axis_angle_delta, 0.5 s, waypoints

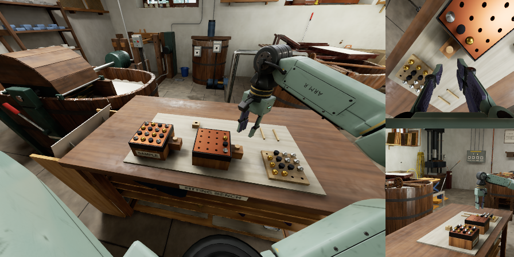R 666 54 162, 0 0 -100, 42 91 0, 32. Base. Camera 229 43 486, 66 39 -64, 51 -86 0

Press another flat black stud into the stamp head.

position: 6.2 -13.4 -5.3; rotation: -0.96 -0.28 0.00 0.3
base: 0.0 0.0 0.0
